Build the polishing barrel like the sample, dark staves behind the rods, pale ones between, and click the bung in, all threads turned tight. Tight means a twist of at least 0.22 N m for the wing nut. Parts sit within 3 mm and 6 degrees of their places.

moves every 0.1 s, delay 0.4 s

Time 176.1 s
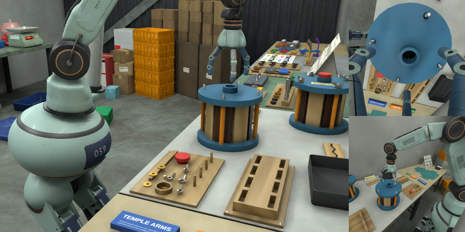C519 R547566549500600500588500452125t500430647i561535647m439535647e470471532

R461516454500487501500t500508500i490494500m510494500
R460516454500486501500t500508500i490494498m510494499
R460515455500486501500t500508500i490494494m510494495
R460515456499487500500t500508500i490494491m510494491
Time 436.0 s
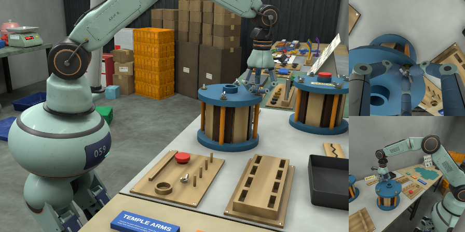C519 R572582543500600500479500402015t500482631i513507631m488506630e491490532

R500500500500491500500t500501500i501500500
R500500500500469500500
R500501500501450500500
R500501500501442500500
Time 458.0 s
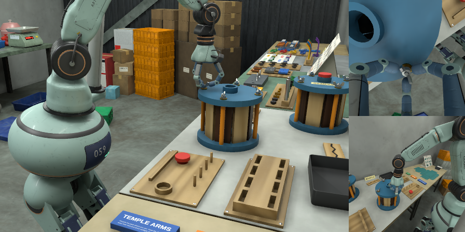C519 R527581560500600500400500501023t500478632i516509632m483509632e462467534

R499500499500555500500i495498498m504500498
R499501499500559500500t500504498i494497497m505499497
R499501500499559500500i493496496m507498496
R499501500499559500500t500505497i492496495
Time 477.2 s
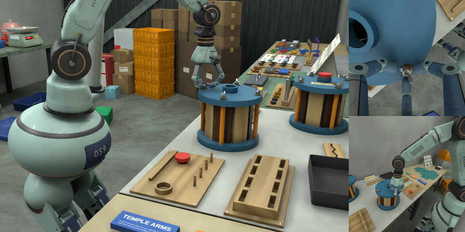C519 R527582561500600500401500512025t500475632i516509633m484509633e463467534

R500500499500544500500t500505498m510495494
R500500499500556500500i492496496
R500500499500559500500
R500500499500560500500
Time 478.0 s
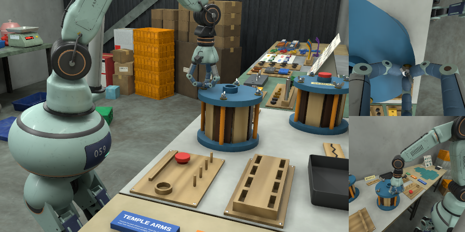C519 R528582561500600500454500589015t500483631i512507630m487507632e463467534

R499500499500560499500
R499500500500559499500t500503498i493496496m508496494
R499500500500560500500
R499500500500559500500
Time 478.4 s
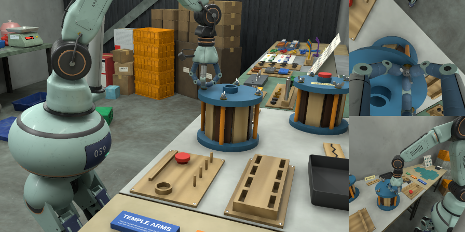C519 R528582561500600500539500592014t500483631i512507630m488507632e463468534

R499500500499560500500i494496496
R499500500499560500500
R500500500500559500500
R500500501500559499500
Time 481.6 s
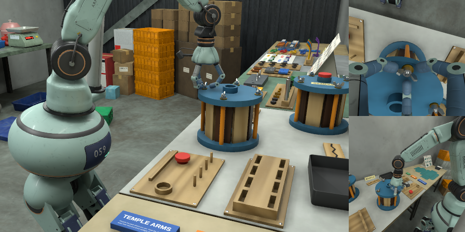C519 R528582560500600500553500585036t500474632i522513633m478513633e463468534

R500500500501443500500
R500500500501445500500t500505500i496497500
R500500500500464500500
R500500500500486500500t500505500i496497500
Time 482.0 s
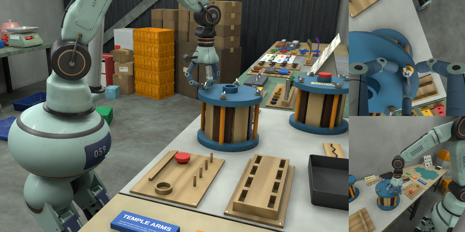C519 R528582560500600500459500591036t500474632i522513633m478513633e463468534

Rt500503500i495498500
Rt500503500i495498500
Ri495498500
Rt500503500i495497500
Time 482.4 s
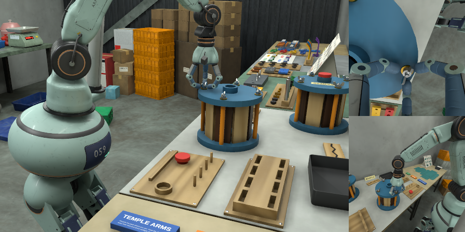C519 R528582560500600500418500557030t500479632i519511633m478513633e463468534

Rt500503500i500500499
Rt500503500
Rt500503500i502500499
Rt500503500
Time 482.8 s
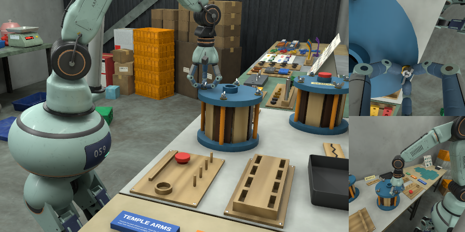C519 R528582560500600500418500557024t500482632i514509633m478513633e463468534

Rt500503500
Rt500501499i496497498m504498498
Rt500506495i488492492m512493493
Rt500512490i481488485m519489487
Rt500514489i482488484m518490487
R500499501500503500500t500515490i482487484m512491492
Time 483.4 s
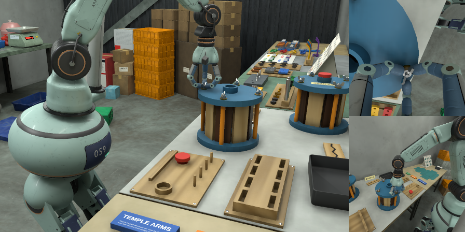C519 R528582560500600500418500558022t500486633i515510633m478513633e463468534

R500499501500521500500i482487483m510490493
R500499501499542500500t500515489
R500499500499552500500t500514490i483488484m507490494
R500500500500554500500t500515489i482488482m507489493
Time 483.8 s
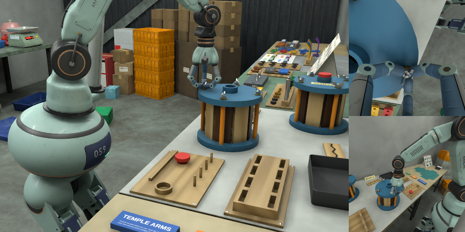C519 R528582560500600500418500558012t500487631i511508632m488510627e463468534

R500500500500555500500t500512492i485490487m502491497
R500500500500555500500t500511492i486491487m501491497
R500500500500556500500m500490497
R500500500500556500500t500512492m501489497
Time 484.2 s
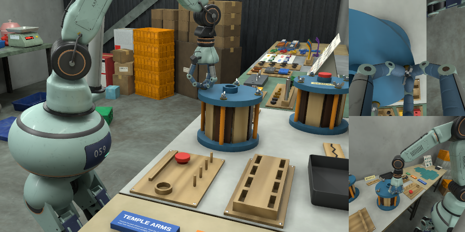C519 R528582560500600499457500590011t500488632i511507632m490510628e463468534

R501500500500556500500t500514490i483491485m503487495
R501500500500556500500t500515488i482491483m504485493
R501500500500556500500t500516488i481491482m505484493
R502500499500555500500
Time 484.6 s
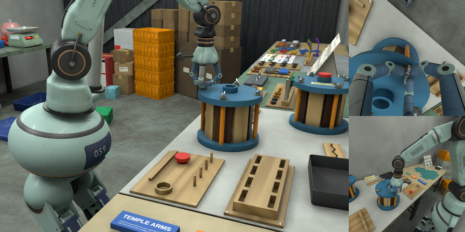C519 R527582561500600500547500588011t500487632i512505632m490511628e463468534

R502500499500556499500m503483493
R502500499500554499500
R501500499500536499500t501516487i480494482m500480492
R501500499500515499500
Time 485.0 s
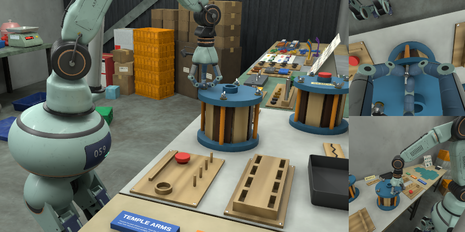C519 R528582561499600500593501536011t500487632i512504632m491512628e464468534

Rt501517487i481496484m498478493
hold
R500500498500503499500t501518486i482497486m497477493
R500500497500518499500
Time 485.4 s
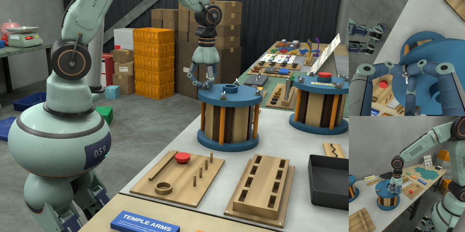C519 R528582561499600500594501467011t500486633i511502631m494513628e464468535

R501500497500533499500
R501500497500528499500
hold
hold
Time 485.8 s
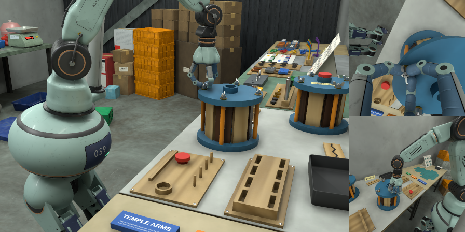C519 R528582561499600500593501462011t500486633i511502631m494513628e464468534

R500500498499502499500t501519485i482498486m498477492
hold
hold
R500500497499514499500t501519485i482499487
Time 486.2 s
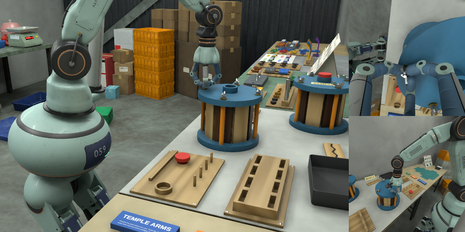C519 R528582561499600501578501437011t500485633i510501630m493513628e464468534

R500500497499525499500t501519484
R500500497499520499500t501519484
R500500497499509499500t501519484
Rt501519484
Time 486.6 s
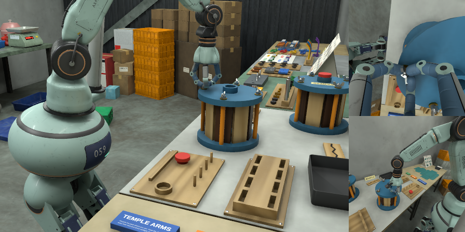C519 R528582561499600501578501437011t500485633i510501630m493513628e464468534

Rt501520484
Rt501515489i487497491m498483495
Rt500506496i495500497m501495498
Rt500499500i501501500m499500500
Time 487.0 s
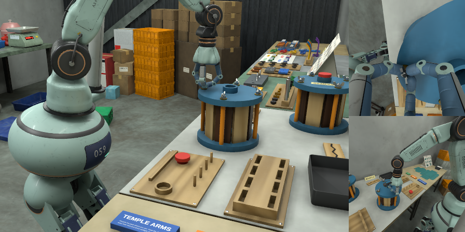C519 R528582560499600501562501421011t500485633i511501630m494513628e464468534

Rt500497500i503502500m497501500
Rt500495500i504503500m494502501
Rt500490500i511509501m484503503
Rt500491500i509509502m482503504
Rt500495499i506508502m482503504
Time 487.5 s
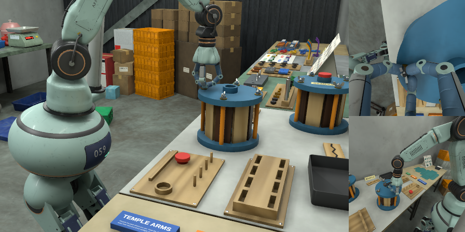C519 R528582560500600500561501421014t500483633i512501630m495514628e464468534

Rt500500499m490497502
Rt500502500m500496502
hold
Ri501501500m504498500
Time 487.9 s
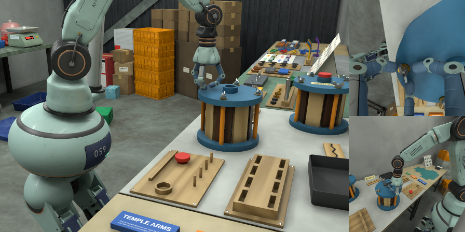C519 R528582560500600500560500420037t500472633i521510632m478518631e464468534

hold
hold
hold
hold
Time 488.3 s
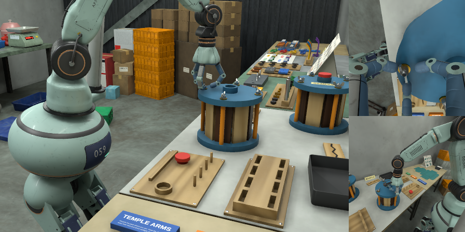C519 R528582560500600500560500420036t500474633i521512632m476514633e464468534

R500493501
R501485501500498500500
R502476501500493500500
R504472501500485500500
R507477503500473500500
R510489505500463501500
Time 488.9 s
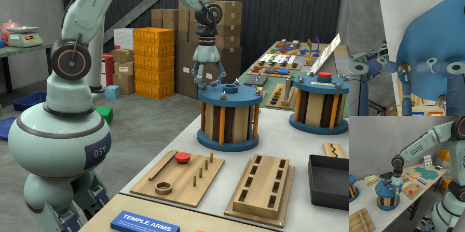C519 R529580560500600500561500420036t500474633i522513632m477513633e463468534

R513496506500455501500
R513499506501451500500
R513498506501450500500
R513499506500448500500
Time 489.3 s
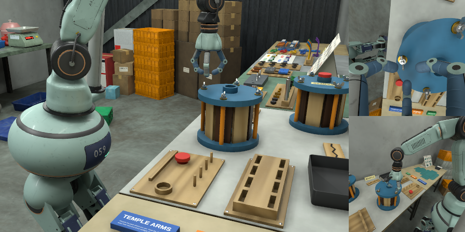C519 R531570561500600500586500449036t500474633i522513632m478513633e460466533

R514499507500448500500
R514499507500448500500
R513499506500450500500
R513499506501449500500
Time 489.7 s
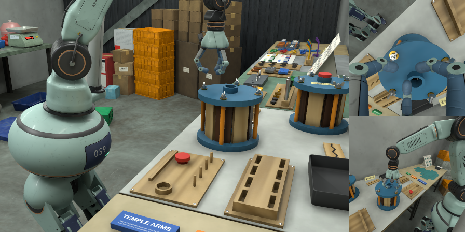C519 R536569564500600500599500510036t500474633i522513632m478513633e464468535

R513499506501449500500
R514498506500448500500
R513499506500449500500
R513499507500449500500
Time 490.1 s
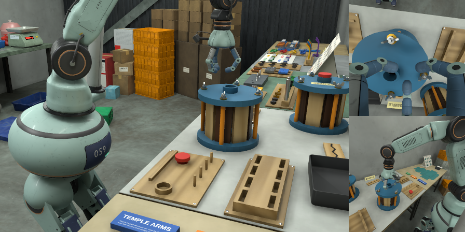C519 R542569566500600500565500576036t500474633i522513632m478513633e468470537

R513499506500449500500
R513498506500449500500
R514499506500449500500
R513499506501450500500
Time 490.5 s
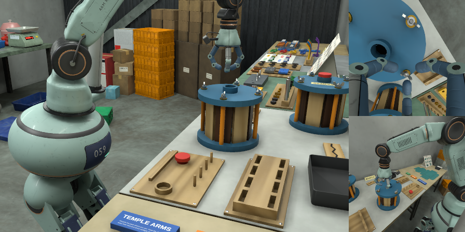C519 R548568569500600500494500600036t500474633i522513632m478513633e472474539

R512499506501452500500
R511499505500457500500
R509502504500467500500
R506504503500477500500
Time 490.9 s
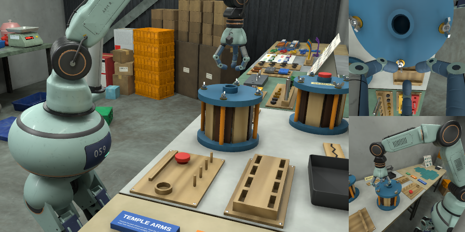C519 R554567572500600500427500568036t500474633i522513632m478513633e477477541

R503509501500487500500
R501512500
R500509500
hold
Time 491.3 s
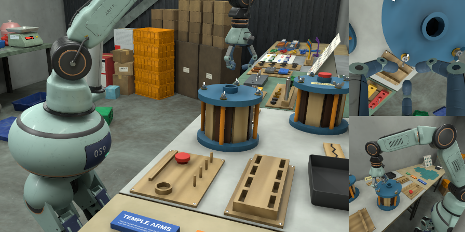C519 R558568574500600500401500515036t500474633i522513632m478513633e481481543

hold
hold
R500505500
R500511500
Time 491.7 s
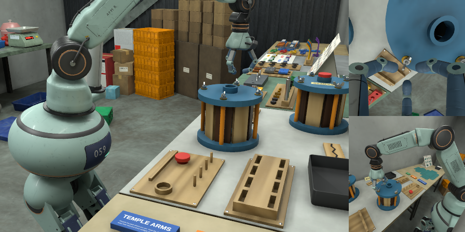C519 R558571574500600500401500511036t500474633i522513632m478513633e482482544

R500518500
R500522500501499500500
R500519500
R500512500500500500500
R500506500
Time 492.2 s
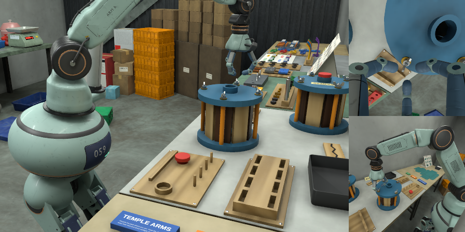C519 R558574574500600500401500511036t500474633i522513632m478513633e482482544

hold
hold
hold
hold
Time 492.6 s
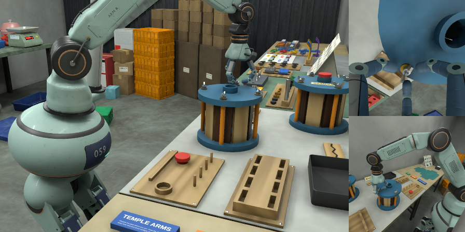C519 R558581574500600500401500510036t500474633i522513632m478513633e484485544

hold
Rt500504500i496498500m504497500
hold
Rt500504500i496498500m504497500
Rt500503500i496498500m504498500
Rt500503500i496498500m504498500
Rt500503500i496498500m504498500
